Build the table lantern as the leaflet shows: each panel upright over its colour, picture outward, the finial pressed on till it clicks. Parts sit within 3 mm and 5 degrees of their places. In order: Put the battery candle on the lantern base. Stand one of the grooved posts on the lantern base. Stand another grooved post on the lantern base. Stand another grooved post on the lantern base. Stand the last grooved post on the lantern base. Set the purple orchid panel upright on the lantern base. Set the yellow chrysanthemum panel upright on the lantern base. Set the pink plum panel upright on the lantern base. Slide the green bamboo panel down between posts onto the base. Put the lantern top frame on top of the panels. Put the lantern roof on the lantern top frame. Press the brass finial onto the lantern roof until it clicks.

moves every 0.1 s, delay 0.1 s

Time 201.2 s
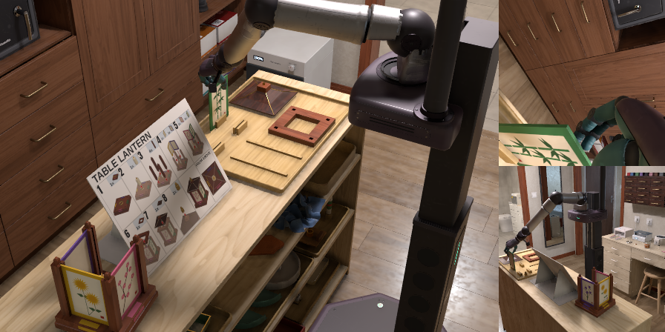C537 R470784741526584547413500549021t515529624i523564626m507565625r490540566l478539559e507676648

Rt500504500i500494500m500495500
Rt500504500i500494500m500495500
Rt500504500i500494500m500495500
Rt500505500i500494500m500494500
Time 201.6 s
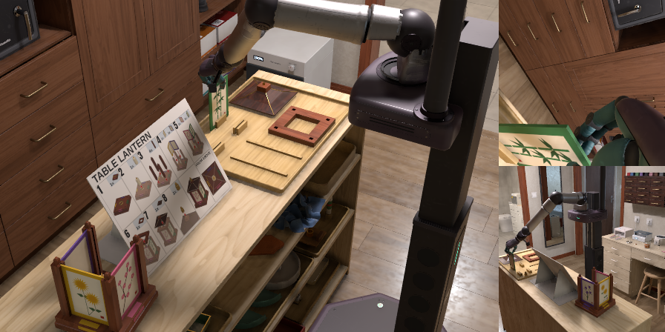C537 R470784741526584547413500549010t515534625i523557626m507559625r490540566l478539559e507676648

Rt500505500i500494500m500494500
Rt499505500i500494500m500494500
Ri500497499m500495500
Rt500506498i499495498m499498498r500500499
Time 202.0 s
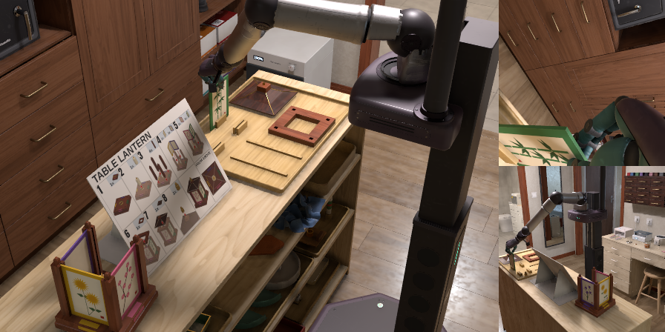C537 R470784741526584547413500549001t515536625i524552626m507553626r490540566l478539559e507676648

Rt502514495i498494497m499496497r500500497l501501498
Rt502520492i498493497m499495496
Rr500500497l501501497
R502497500i499493497r500500497
R502492500t502518493m500496498r500500497l500500498
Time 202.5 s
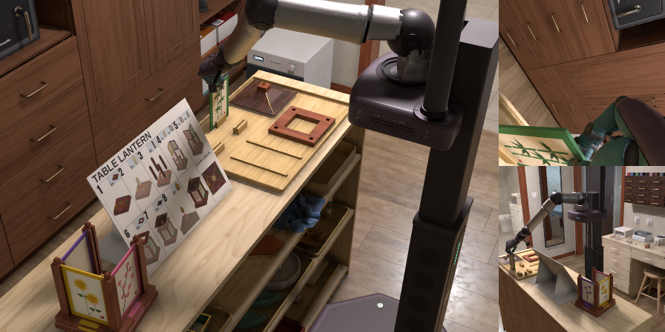C537 R470784741526584547413500549000t515537625i524551626m506551624r490540562l479540556e507676648

R501484500i498493497r500500497l500500498
R501477500
R502474500r500501497l500501498
R501474500
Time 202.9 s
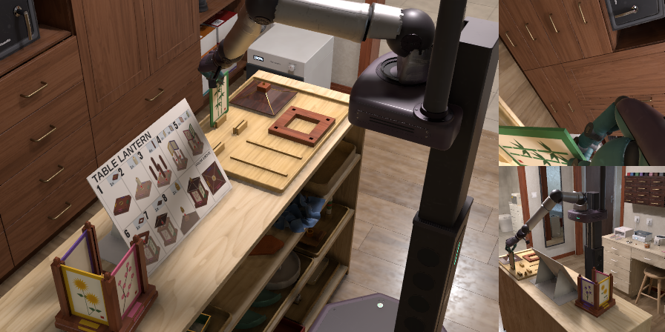C537 R470779741526584547413500549000t515537625i523551626m507551624r490540559l479540554e507673647

R502479501
R501487501t503518493i499495497r500501498l500501498
hold
hold
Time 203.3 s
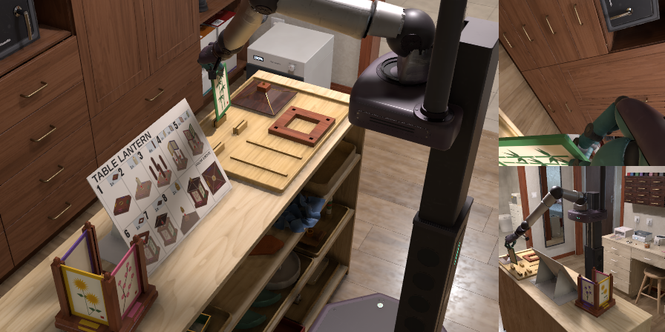C537 R470773741526584547413500549000t514537624i523549625m507553625r490541556l478542552e508666648

Rt504518493r499502499
hold
R501497498
R499490491
R496480482500499500500
R493468470500497500500
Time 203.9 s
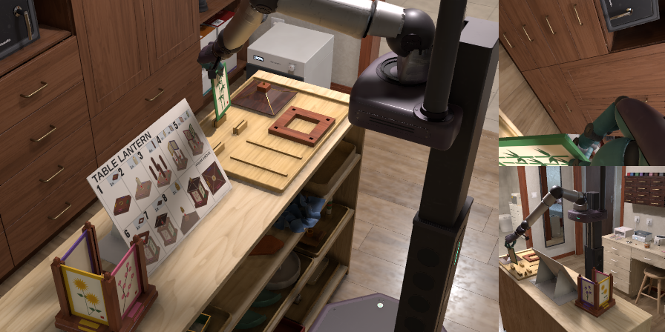C537 R470772739526584547413500549000t514537624i523549625m507553625r490543556l478542551e509664645

R491458462500495500500
R489451455499492500500
R489448452499490500500
R489447450499487500500
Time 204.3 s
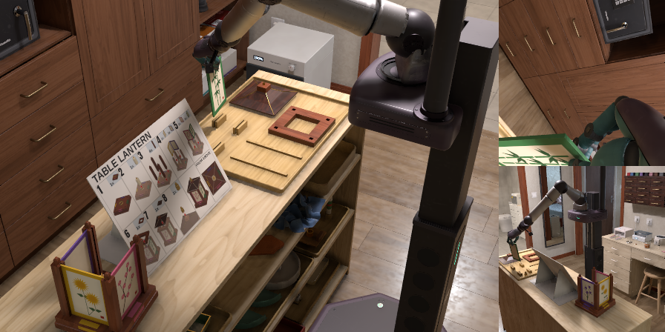C537 R466758727523584548410500543000t514537624i523549625m507553625r490543556l478542551e513650636

R489447449499485500500
R488446449499483501500
R488446449498482501500t505518493
R489446449498482501500
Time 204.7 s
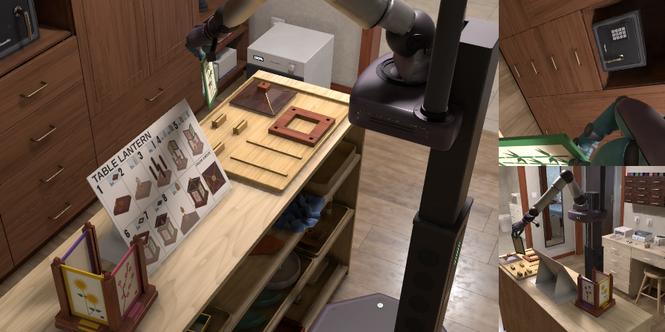C537 R462741710514585551404500527000t514537624i523549625m507553625r490543556l478542551e525632630

R489447448498482501500
R488448447499482501500
R488450446499482501500
R487454443499482501500
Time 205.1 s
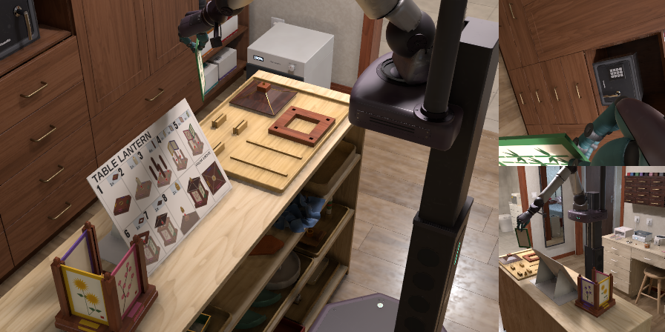C537 R458726696504586551400499510000t515537624i523549625m507553625r490543556l478542551e536621629

R486457441499483501500
R485462439499483501500
R485467436499482501500
R484473434499482501500
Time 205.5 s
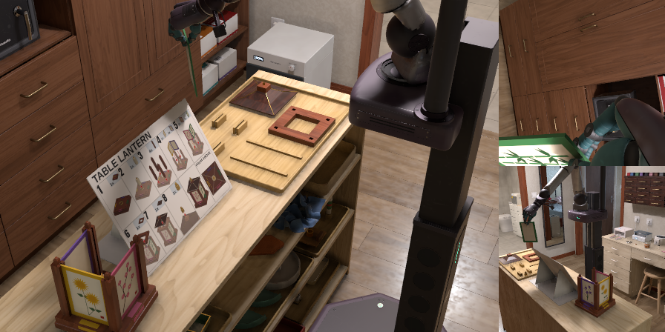C537 R453712676493586550401498490000t515537624i523549625m507553625r490543556l478542551e548612628

R484478432499482502500
R483485430499482502500
R483492430499482502500
R483497429499482502500
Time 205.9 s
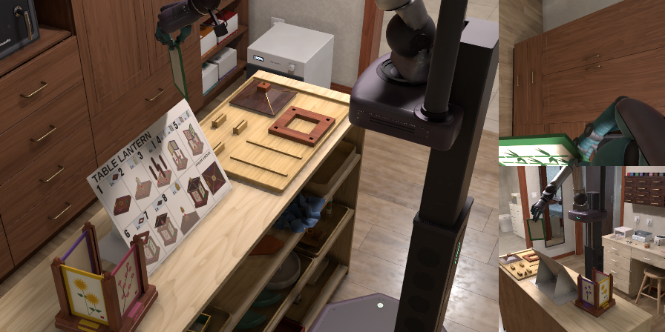C537 R447705654482586547405496470000t515537624i523549625m507553625r490543556l478542551e553609627

R483501429499482502500
R483504429499482502500t506519493i498495497
R483507430499482502500
R483508430499482502500
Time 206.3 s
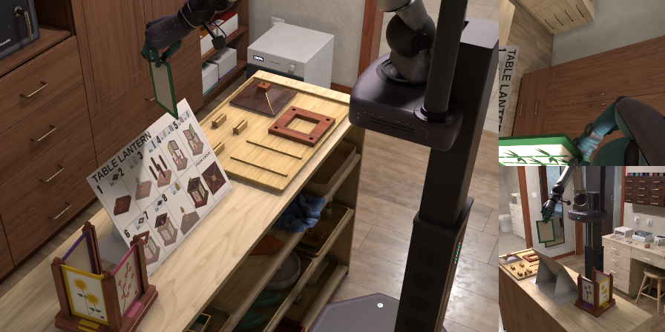C537 R440705631471586542413495451000t515537624i523549625m507553625r490543556l478542551e552610626

R483511430499482502500
R483512430499482502500
R483514431499482502500
R483516431499482503500
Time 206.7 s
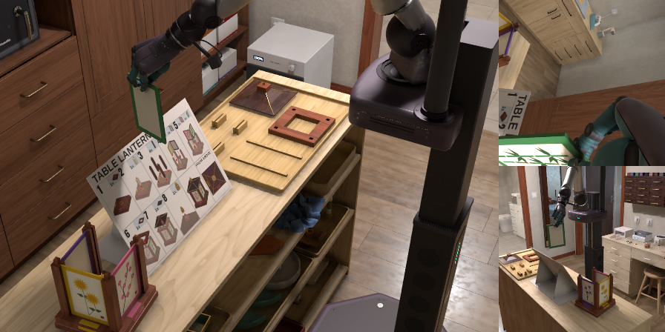C537 R433709604461586534426493433000t515537624i523549625m507553625r490543556l478542551e543616624

R483518432499482503500
R483519432499483503500
R483520433499485502500
R483521433499487502500
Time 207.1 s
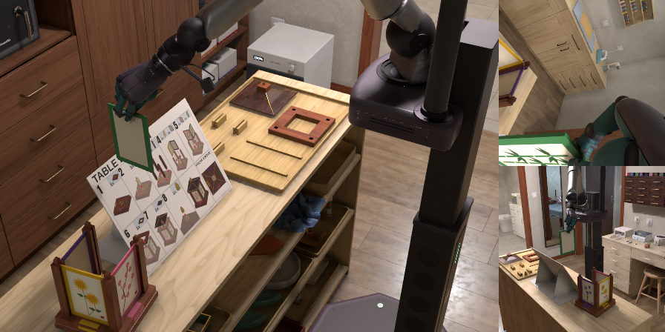C537 R428714584454585526439491421000t515537624i523549625m507553625r490543556l478542551e535622622

R484522434499490502500
R485523438499493502500
R487523446500495501500
R491524462
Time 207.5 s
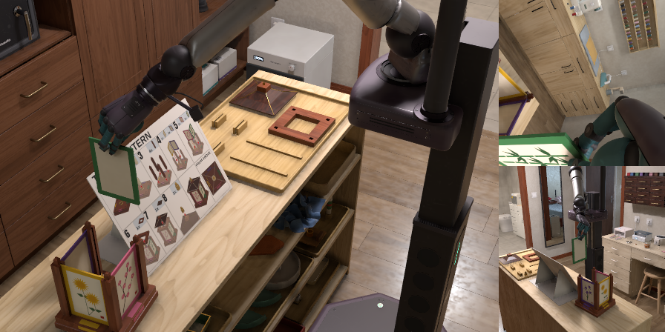C537 R421723560449584519450489414000t515537624i523549625m507553625r490543556l478542551e525637612

R495523477
R499517490
R501509496499500501500
R502502499
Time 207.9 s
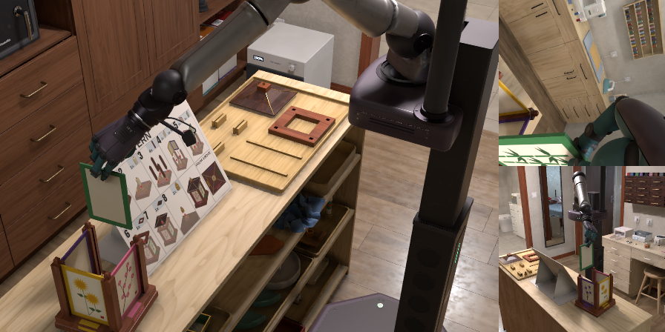C537 R419730552449584518452490413000t515537624i523549625m507553625r490543556l478542551e523643608

hold
hold
hold
R502500501i499496497m499496498
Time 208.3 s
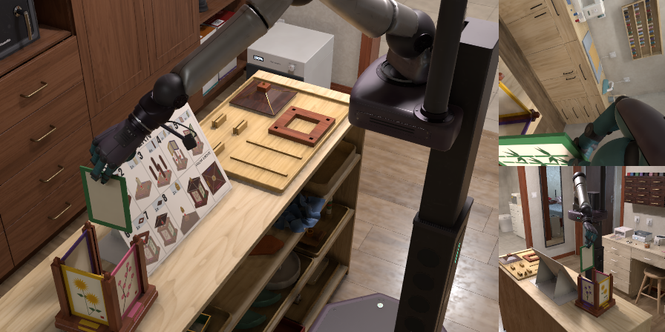C537 R419730552449584518452489413000t515537624i523549625m507553625r490543556l478542551e523643607

R502502501500499500500
R502504501501498500500t505519492i499493496
R502506501
R502506501500498500500t503516494i497489496m500494498
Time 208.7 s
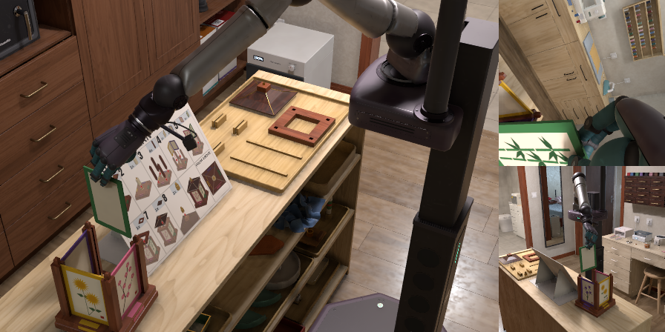C537 R419732552449584517453489413000t517540623i525554626m506554625r490543556l478542551e522644608

R502506500
R502506500500499500500
R502506500
R502506500
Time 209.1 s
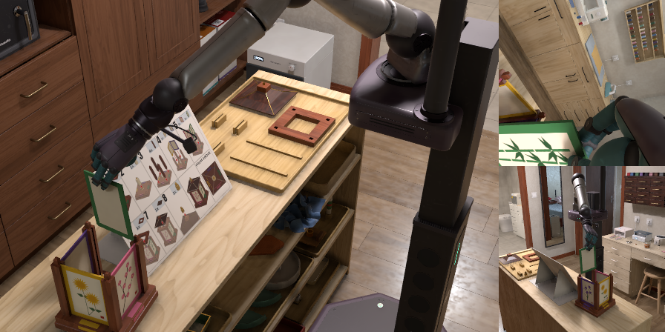C537 R419734552449584517454489412000t516539624i523553626m507553625r490543556l478542551e521645609

R502506501
R502506501
R502506501
R502505501
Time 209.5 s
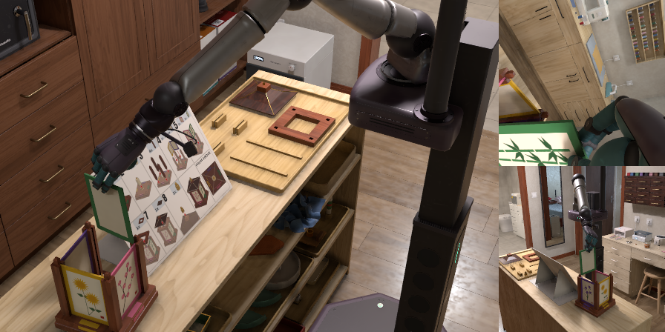C537 R419736552449584517454489412000t516539624i523553626m507553625r490543556l478542551e520646609

R502503500
hold
R502498500
hold
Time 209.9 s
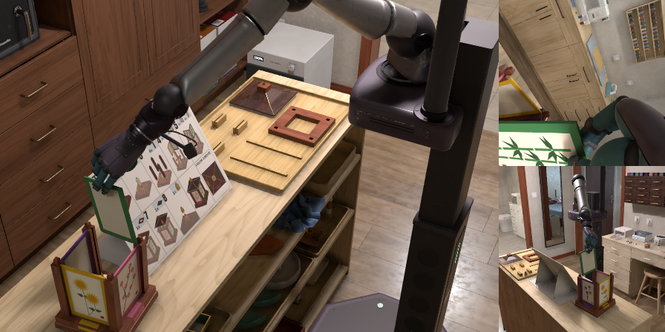C537 R419737552448584517454489412000t516540624i523553626m507554626r490543556l478542551e520647608

hold
R502499501
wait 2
R502494500
R502489500
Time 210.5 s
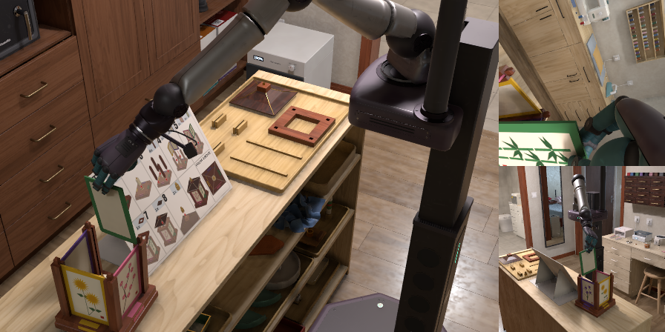C537 R419737552449584517454489412000t516539624i523553626m507554626r490543556l478542551e520647608

R502485500
R502485501
R501489501t502515494m499493497
R501493501
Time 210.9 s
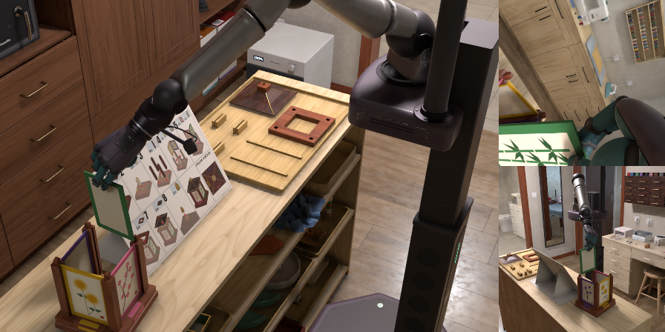C537 R419734552449584517454490412000t516539624i523553626m507553626r490543556l478542551e521645609

hold
hold
hold
R503500502501494502500
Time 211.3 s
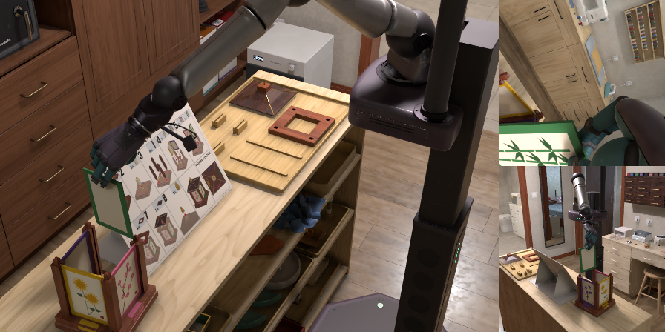C537 R419732552449584517454489412000t516539624i523553626m507553625r490543556l478542551e521644609

R503501503501487504500
R503501504501483506500
R502499505501482506500
R502497503500487505500
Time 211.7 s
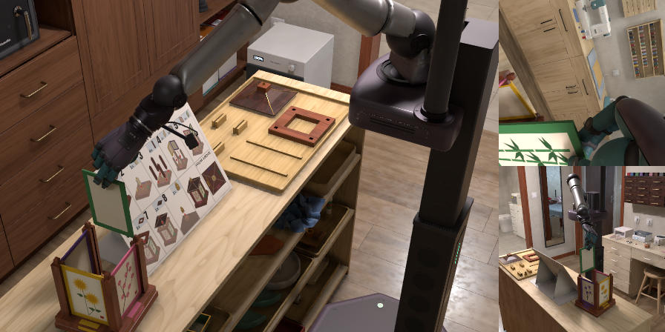C537 R419733553442581510468489406000t516539624i523553626m507553625r490543556l478542551e516647621

hold
hold
hold
hold
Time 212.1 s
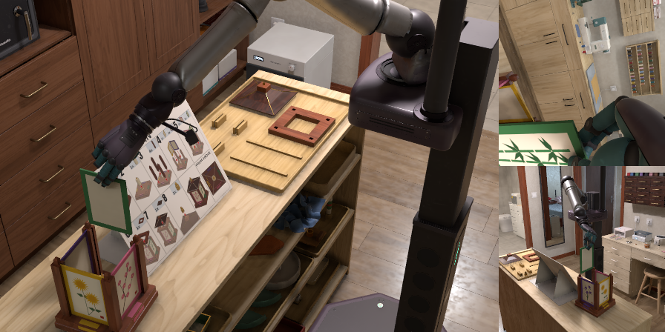C537 R419732553440580506475488404000t516539624i523553626m507553625r490543556l478542551e514649627

hold
R502500501
R502501501501500500500
R502502500
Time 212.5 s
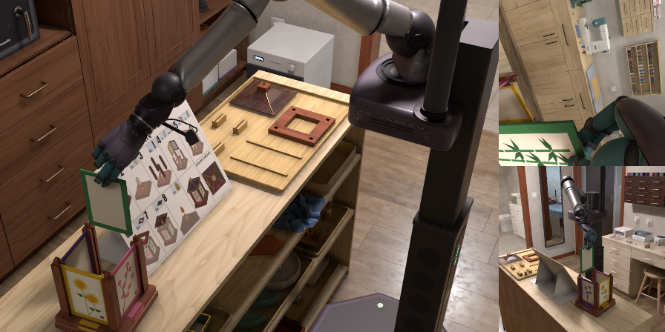C537 R419733553440580506475488404000t516539624i523553626m507553625r490543556l478542551e514649627

R502504500
R502505500
R502506500
R502505500t501515494i498490496m499494496
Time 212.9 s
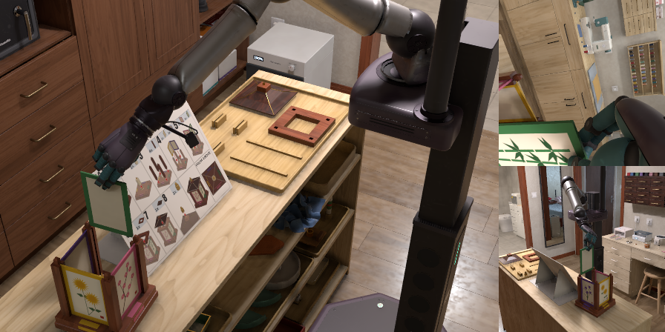C537 R419734553440580507475489404000t516539624i523553626m507553625r490543556l478542551e514650626

R502505500
R502505501
R502506501
R502505501
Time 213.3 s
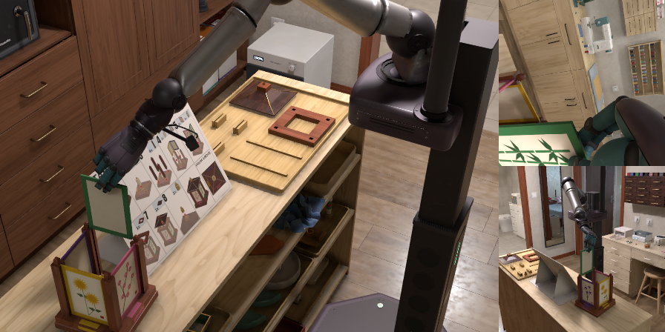C537 R419736553440580507475489404000t515539624i524553626m506553625r490543556l478542551e514651626

hold
hold
hold
R502493501
R502487501
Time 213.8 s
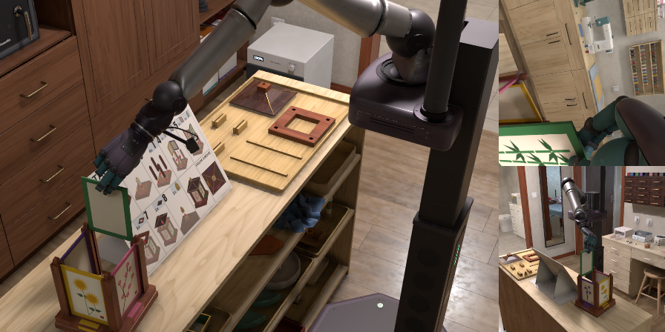C537 R419738553440580507475489404000t515539624i524553626m506553625r490543556l478542551e513652626

R502482501
R502482500
R502487500
hold
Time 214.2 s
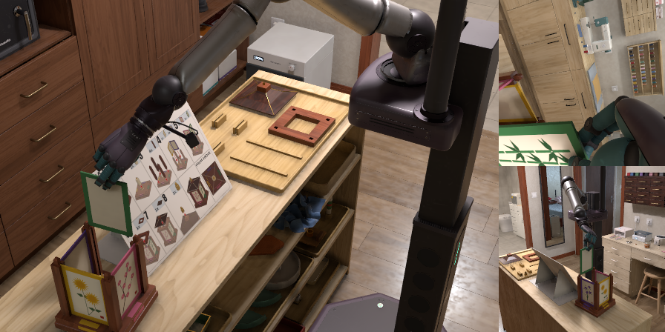C537 R419733553440580506475489404000t515539624i524553626m506553625r490543556l478542551e514649627

hold
hold
hold
R501500500499501499500
R501502500498502497500
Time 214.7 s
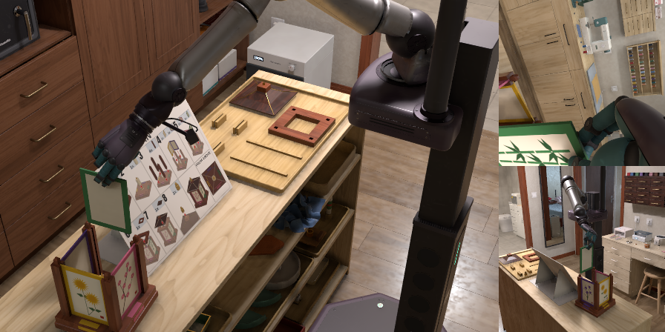C537 R419732553440580507475489404000t515539624i524553626m506553625r490543556l478542551e515649627

R501505500
R501506501
R502506501
R502505501
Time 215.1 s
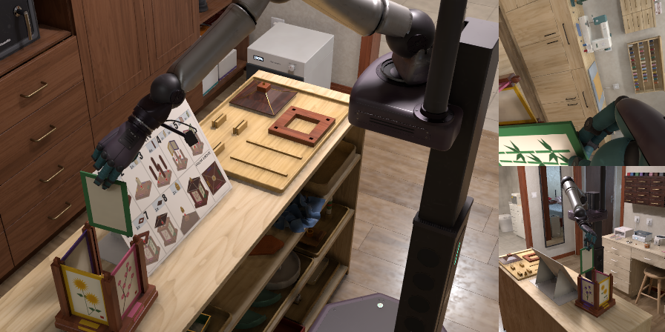C537 R419734553442582506473488405000t515539624i524553626m506553625r490543556l478542551e514650627

R502506501
R502506500
R502506500
R502505500
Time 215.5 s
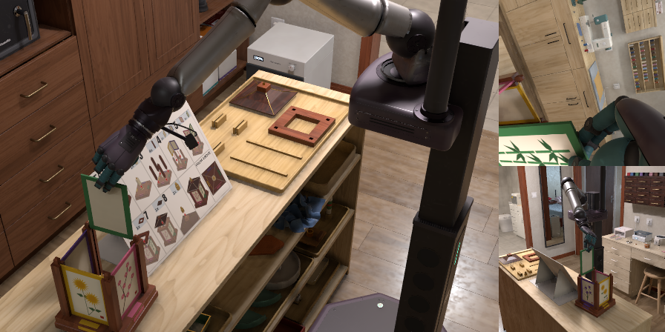C537 R419737553442582506473488405000t515539624i524553626m506553625r490543556l478542551e513652626

Ri498489496m500495498
R502501501
hold
hold
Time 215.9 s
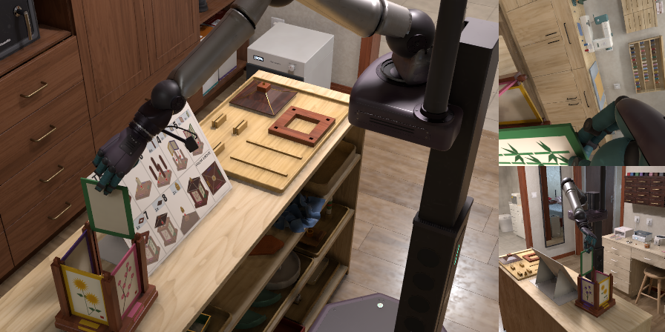C537 R419738553442581506473488405000t515539624i525552626m507554625r490543556l478542551e513652626

hold
R502493500
R502487500
R502482500
R502482501
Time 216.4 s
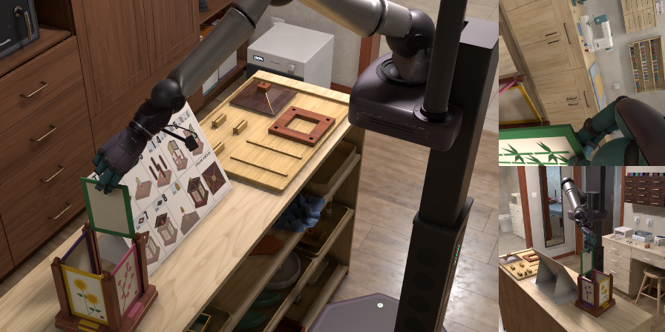C537 R419736553442581506473488405000t515539624i525552626m507554625r490543556l478542551e514651627

R502486501
hold
hold
hold
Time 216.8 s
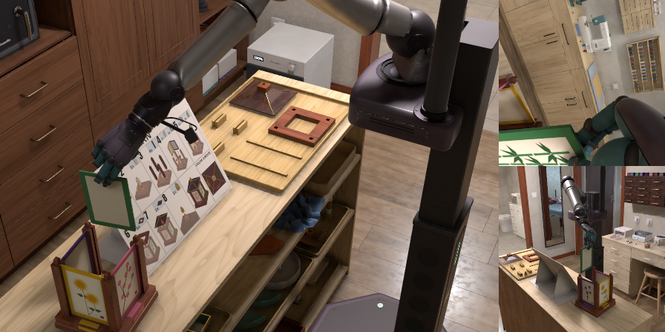C537 R419732553442581506473488405000t515539624i525552626m507554625r490543556l478542551e514649627

hold
R502500500499503501500
R502501500497506502500
R502501499496507503500
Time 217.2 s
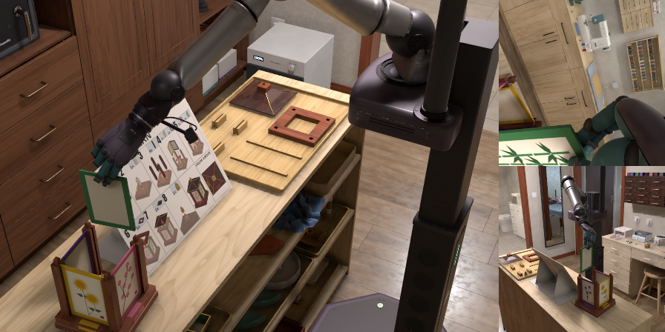C537 R419732553442581507471487405000t515539624i525552626m507554625r490543556l478542551e515649627

R502500500496507503500m499493497
R501499500498505502500
R501499501
hold
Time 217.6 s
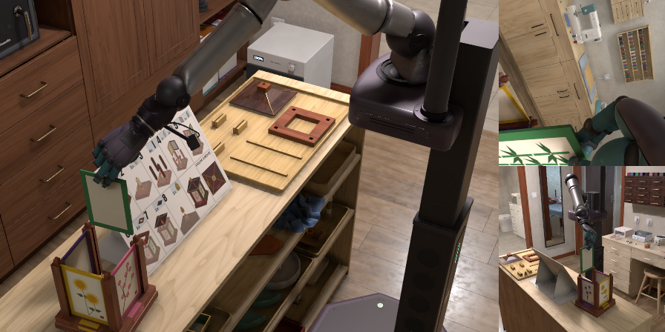C537 R419732552441580508465483408000t515539624i525552626m507554625r490543556l478542551e517646619

hold
hold
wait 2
R502500501500500501500
R502502501
